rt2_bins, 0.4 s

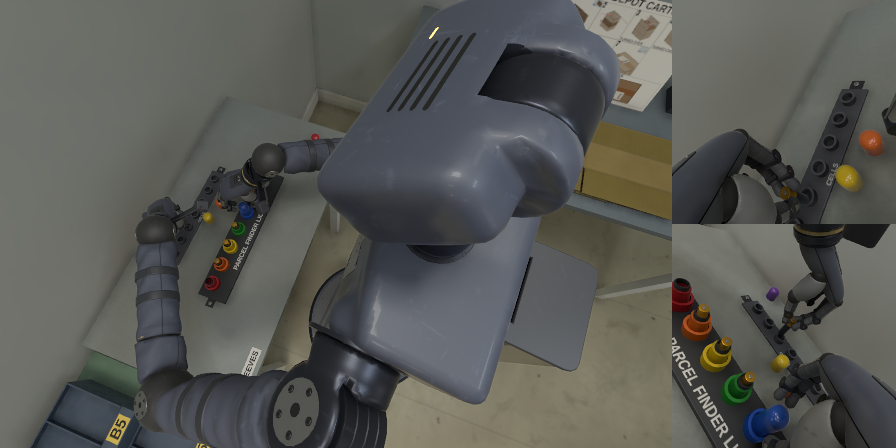R 475 -61 934, 0 0 -100, 86 51 0, 36, tips 15 22 124, 24 72 125, 6 73 125, -10 40 66, -22 39 59. L 598 53 931, 0 0 -100, -87 50 0, 4, tips 15 -36 124, 24 -54 125, 6 -57 125, -10 -40 60, -21 -40 54. Base. Camera 96 153 1777, 14 -31 -94, -90 -44 0

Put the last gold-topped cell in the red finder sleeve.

0 143 138 151 128 128 128 159 128 128 128 128 128 128 128 128 128 128 128 128 128 128 128 82 161 152 128 129 136 255 128 128 128 128 128 128 128 128 128 128 127 126 128 127 126 128 128 128
